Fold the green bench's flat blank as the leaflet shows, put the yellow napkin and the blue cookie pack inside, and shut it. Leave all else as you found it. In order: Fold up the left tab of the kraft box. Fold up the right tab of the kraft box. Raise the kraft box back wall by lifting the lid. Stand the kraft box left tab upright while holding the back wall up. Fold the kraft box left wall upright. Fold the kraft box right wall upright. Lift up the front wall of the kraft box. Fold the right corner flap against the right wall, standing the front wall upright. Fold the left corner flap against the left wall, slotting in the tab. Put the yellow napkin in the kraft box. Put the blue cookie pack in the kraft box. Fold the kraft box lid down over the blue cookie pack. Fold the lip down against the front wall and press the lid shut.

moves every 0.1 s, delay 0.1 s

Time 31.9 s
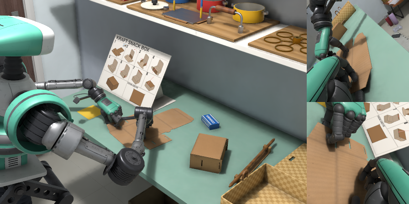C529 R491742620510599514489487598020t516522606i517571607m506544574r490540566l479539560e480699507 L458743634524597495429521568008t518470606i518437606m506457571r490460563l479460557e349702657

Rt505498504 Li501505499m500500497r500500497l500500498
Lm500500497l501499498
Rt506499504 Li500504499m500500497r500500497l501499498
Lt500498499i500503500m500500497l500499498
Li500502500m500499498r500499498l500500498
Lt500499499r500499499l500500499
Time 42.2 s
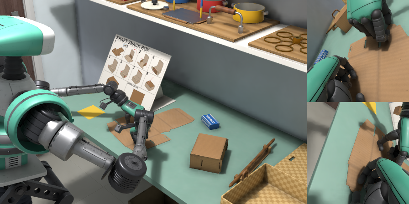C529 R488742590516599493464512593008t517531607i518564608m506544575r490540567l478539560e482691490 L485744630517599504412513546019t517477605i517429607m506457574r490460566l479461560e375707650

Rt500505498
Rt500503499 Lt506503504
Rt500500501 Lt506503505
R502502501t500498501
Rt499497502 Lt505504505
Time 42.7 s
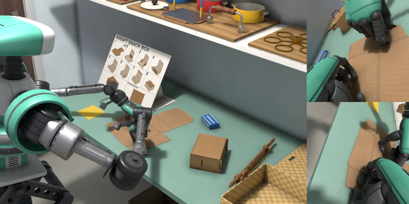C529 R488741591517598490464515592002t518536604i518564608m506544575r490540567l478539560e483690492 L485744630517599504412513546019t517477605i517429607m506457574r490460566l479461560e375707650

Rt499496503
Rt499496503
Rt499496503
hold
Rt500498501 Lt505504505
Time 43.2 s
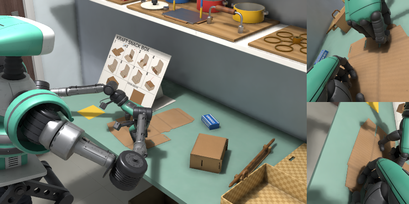C529 R488741591517598490464516592008t517530607i518564608m506544575r490540567l478539560e483690492 L485744629517599504412513546019t517477605i517429607m506457574r490460566l479461560e375707650

hold
Rt500500499
hold
Rt500501499
Rt500501499
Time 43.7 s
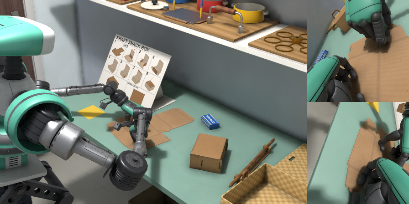C529 R488742591517598490464516592010t517529607i518564608m506544575r490540567l478539560e483691492 L485744629517599504412513546019t517477605i517429607m506457574r490460566l479461560e375707650

Lt505504505
Rt500501499
Rt500501499 Lt505505505
hold
Rt500501500
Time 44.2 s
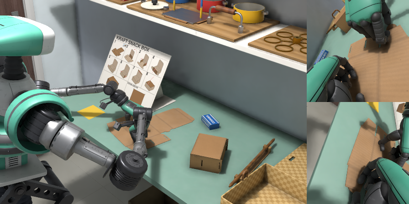C529 R488742591517598490464516592009t517530606i518564608m506544575r490540567l478539560e483690492 L485744629517599504412513546019t517477605i517429607m506457574r490460566l479461560e375707650

hold
hold
R503501499503500501500
R505500496506500503500
R505502495509500504500
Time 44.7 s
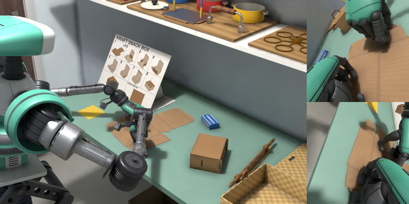C529 R488742591516598493464513593008t517530606i518564608m506544575r490540567l478539560e483690492 L485743629517599504412513546019t517477605i517429607m506457574r490460566l479461560e375707650

R504504496511500505500 Lt504505505
R502505499508500504500
R500503502
R498501505500500500500
R498501506497500499500
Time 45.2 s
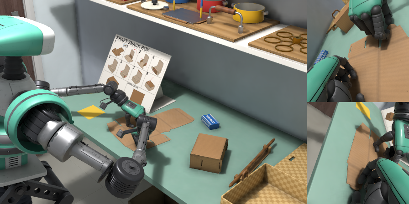C529 R489743590511599505464500593008t517531606i518564608m506544575r490540567l478539560e481691485 L485743629517599504412513546019t517477605i517429607m506457574r490460566l479461560e375707650

R498500506496500498500
R498500505
R497500505
R498500505502500501500
R499500505506500503500t501500500
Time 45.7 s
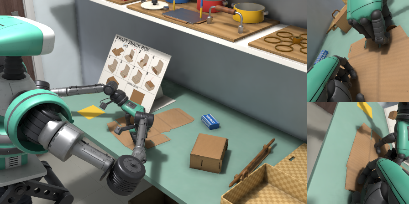C529 R487742593513599501464504593008t517530606i518564608m506544575r490540567l478539560e481692488 L485743629517599504412513546020t517478605i517429607m506457574r490460566l479461560e375707650

R499500504509500504500
R499501503511500505500
R499502503511500505500
R500504502510500505500
R501506501509500504500 Lt505504505
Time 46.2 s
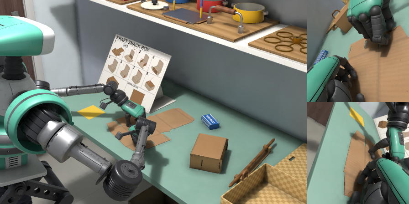C529 R486742595506598517464486592008t518530606i518564608m506544575r490540567l478539560e479693484 L485743629517599504412513546020t517478605i517429607m506457574r490460566l479461560e375707650

hold
R501505501502500501500t499499501
hold
Rt499499502
hold
Rt500498503
hold
Rt499498503
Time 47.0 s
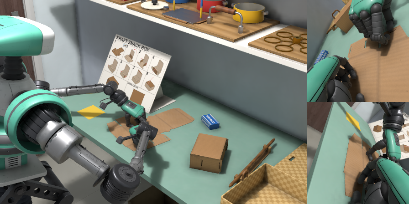C529 R486742595504597524465479591008t518531606i518564608m506544575r490540567l478539560e478694482 L485743629517599504412513546019t516477605i517429607m506457574r490460566l479461560e375707650

Rt499498503
R502501501t499494503i500504500
R504487501498502499500t498487503i499509500
R509476503496505499500t496481503i498514500
R515478510497511500500t497483503i497514504
R520490515498517501500t499492502i498509504e506496511
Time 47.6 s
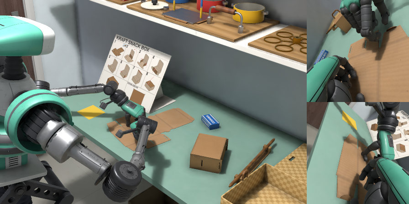C529 R488736595506598521469482593029t515515609i516575608m506544575r490540567l478539560e479692482 L485743629517599504412513546019t517477605i517429607m506457574r490460566l479461560e375707650

R522497518499519502500t501499501
R523498519499520502500i500501501
R522499519499520501500
R522499519499520501500
R522498518499520501500
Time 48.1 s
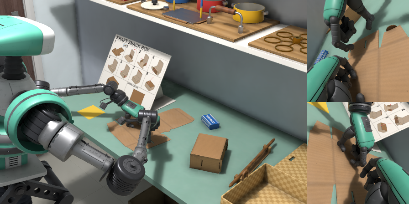C529 R498734604509598516502483599036t515512611i515582612m506544575r490540567l478539560e481693489 L485743629517599504412513546019t517477605i517429607m506457574r490460566l479461560e375707650

R522498518499520501500
R522499518499520501500
R523500519499519501500
R525501519498519501500
R526502519498520502500
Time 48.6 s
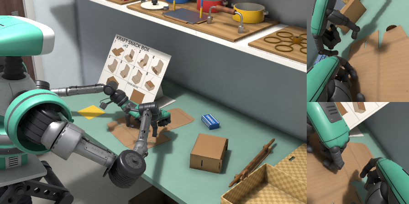C529 R510733612511599511535486593036t515512611i515582612m506544575r490540567l478539560e482696501 L485743629517599504412513546019t517477605i517429607m506457574r490460566l479461560e375707650

R526504518498520502500
R527505518498519501500
R527506519498519501500
R528506519498520501500 Lt505505504
R528505519498520502500
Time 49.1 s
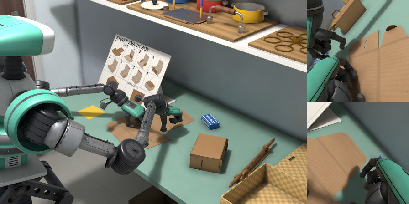C529 R523735621510599504565490576036t515512611i515582612m506544575r490540567l478539560e481697517 L485743629517599504412513546019t517477605i517429607m506457574r490460566l479461560e375707650

R528505518498519502500
R527506518498519501500
R523508516498518501500
R515511512499514500500
R507515506499510500500
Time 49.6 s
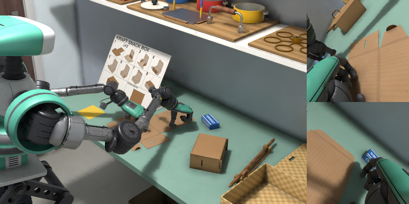C529 R536737629507600498586495551036t515512611i515582612m506544575r490540567l478539560e477691538 L485744629517599504412513546020t517478605i517429607m506457574r490460566l479461560e375707650

R503517502
R501514501500502500500 Lt505504504
R501509500
Rt500500501
R502505500
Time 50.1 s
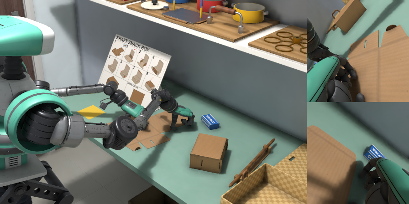C529 R536742630507600498589495545035t514512610i515582612m506544575r490540567l478539560e474690543 L485744629517599504412513546020t517478605i517429607m506457574r490460566l479461560e375707650

hold
hold
R500505502t501499501
R499505505
R498505507t502499502
R497505507t503499502 Lt505503504
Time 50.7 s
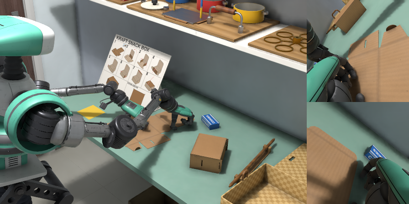C529 R536742631507600497589495545035t513513611i515582612m506544575r490540567l478539560e474690544 L485744629517599504412513546020t517478605i517429607m506457574r490460566l479461560e375707650

R498505504 Lt504503504
R499504503t504499502
R500502502499500501500t505498502
R500499502498500503500t506498501
R500497502497500505500t506498501
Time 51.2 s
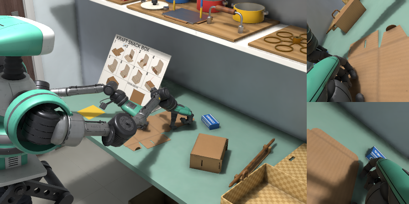C529 R535742632506600496589496545034t513513612i515582612m506544575r490540567l478539560e473689546 L485744629517599504412513546019t516477605i517429607m506457574r490460566l479461560e375707650

R499496503497500507500
R499497503497499507500t506498500
R499498504497498507500
R498500505498493505500
R496499507499487502500t505498499
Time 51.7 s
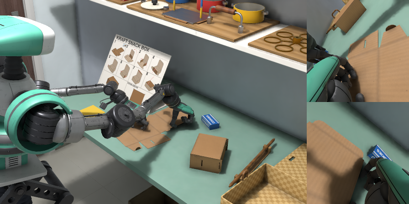C529 R535740632496600491588508546035t515512612i515582612m506544575r490540567l478539560e471683552 L485744629516599504412513546019t516477605i517429607m506457574r490460566l479461560e375707650

R497501505502486502500 Lt505504505
R498501503506489505500t505497499
R501501499508492506500t499499500
R501500499508493506500t496501500
R500501499510494509500
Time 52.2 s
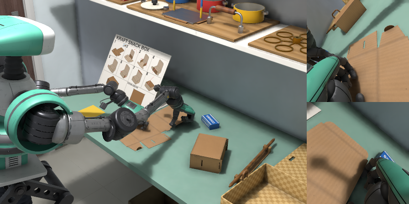C529 R535740632492600497578508562037t518511611i515583612m506544575r490540567l478539560e473685549 L485744629517599504412513546019t517477605i517429607m506457574r490460566l479461560e375707650

R499501499512496512500e507506486
R499501500510498510500i501498500
hold
R500501501502499501500
hold
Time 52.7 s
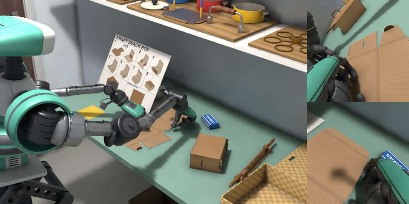C529 R534740632479597510574509566036t515512611i515582612m506544575r490540567l478539560e476687544 L485744629517599504412513546019t517477605i517429607m506457574r490460566l479461560e375707650

Ri501498500
R500501502501500501500
R499501502505501506500
R497501501508501510500
R495501500511502512500
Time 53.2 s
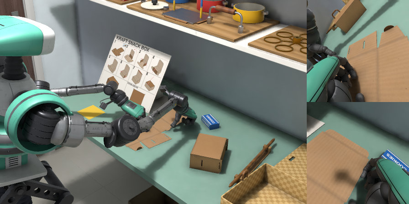C529 R533740632475595516575509566036t515512611i515582612m506544575r490540567l478539560e476688543 L485744629517599504412513546019t517477605i517429607m506457574r490460566l479461560e375707650

R491500498512504512500
R485498494513506510500
R479495490513506507500i502498501
R474491485513505500500
R471490483512505494500
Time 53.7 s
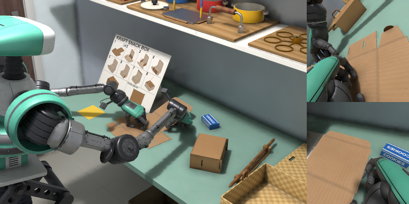C529 R526738630463585538579506561035t515512611i516581613m506544575r490540567l478539560e475699531 L485744629517599504412513546019t517477605i517429607m506457574r490460566l479461560e375707650

R470492482511506490500
R471495484510508489500i500499500
R473500486508510489500
R476504488506512490500i499499499e473523476
R480508491503513490500
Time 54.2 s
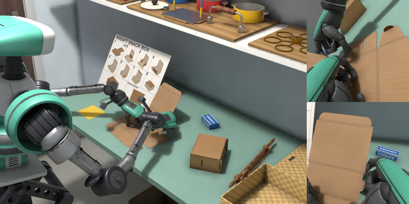C529 R511734623485582556585482549035t515512611i516581613m506544575r490540567l478539560e465715509 L485744629517599504412513546019t517477605i517429607m506457574r490460566l479461560e375707650

R484511493500513491500 Lt505505505
R489512496499510494500
R494512498500507496500
R498513499
R500513500
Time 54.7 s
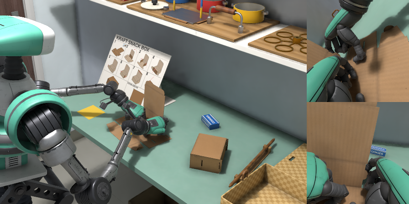C529 R505739620505581558590471534036t515512611i515582612m506544575r490540567l478539560e452724506 L485744629517599504412513546019t517477605i517429607m506457574r490460566l479461560e375707650

R501514500
R501516501
Rt497499502
Ri499499500
Rt495497503
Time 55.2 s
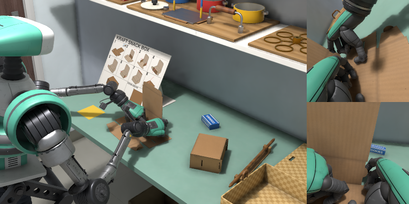C529 R505740620505581558590471534034t518514610i515582612m506544575r490540567l478539560e451724506 L485743629517598504412513546019t516477605i517429607m506457574r490460566l479461560e375707650

hold
Rt494496503i500498500 L499515498t505503504i500501500
L499503498t502497502i500505500
Rt493495504 L497487499t502496501
L486480505500504499500i500505500
Rt492495503 L469482513501509499500t500497499i501504500
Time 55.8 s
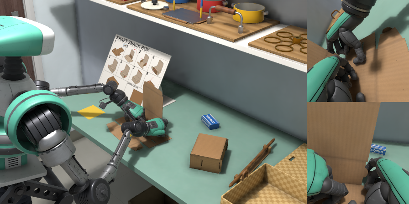C529 R505740620504581558590472534034t517514610i515582613m506544575r490540567l478539560e451724506 L484742628516599503412513546015t517475607i517432607m506457574r490460566l479461560e375707651

Rt492495503 L455494518501513501500t500498500
Rt491495502 L450500519501514502500t500498500i500502500
Rt491494502 L454502518501513502500t500501500
Ri501498499 L460502516501512501500t500496498i501505498m500500498r500500498l500499499
Rt491494502 L474502511500509501500t500498500i500500501m500499500r499500500l500499500
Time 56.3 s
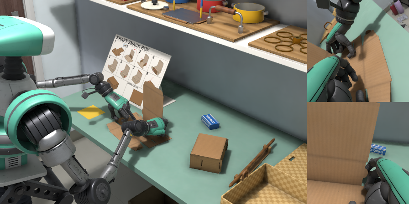C529 R505739620504581558590472534034t517513611i515582613m506544575r490540567l478539560e452724506 L464737636517599503423511562010t518472606i518436608m506457574r490460566l479461560e357701658

L488502506t500496499i500504499m500500499r500500499l500500499
Rt490494502 Lt500500501i499498501m500500501r500500501l500500501
hold
Rt490493502
hold
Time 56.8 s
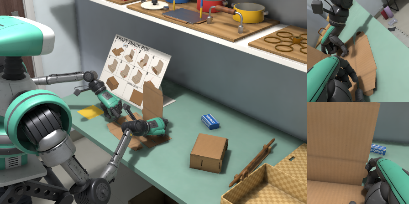C529 R505739620504581558590472534034t516513611i515581612m506544575r490540567l478539560e452724506 L457737639516599502428511568007t518469606i518438608m506457574r490460566l479461560e351699659

Rt490493501i500499500 Li500499500
Rt489493501 L502502502
L503503502
L502503502
Rt489494501
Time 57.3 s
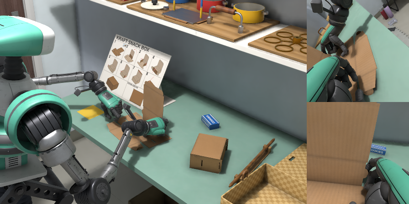C529 R505739620504581558590472534035t516513611i515581612m506544575r490540567l478539560e452724506 L457738639516599502428511568008t518469606i518436608m506457574r490460566l479461560e351699659

hold
Rt489494500
hold
L499505504501499502500
L495509508502499503500
L494513509503499504500
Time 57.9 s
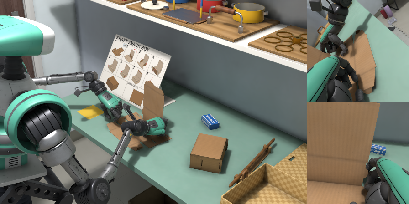C529 R505739621504581558590472533035t515512610i515581612m506544575r490540567l478539560e451724506 L456739640515599503427509568008t518469606i518436608m506457574r490460566l479461560e351699659

Rt489495500 L496515507503500504500
L499514504
Rt489494500 L501513502501500501500
Ri500499500 L502509500
L502506500500500500500
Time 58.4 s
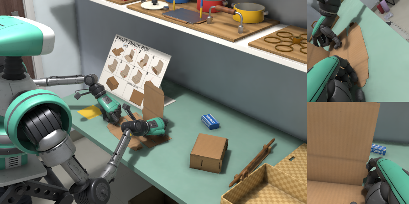C529 R505739621504581558590472533035t515512609i515582612m506544575r490540567l478539560e451724506 L455744642511599506427504568007t518469606i518437606m506457574r490460566l479461560e351699659

Rt489493500 L502505498499500500500
L504505497i499499502
L505504495t500501501
Rt489493500 L505504495i499497503
hold
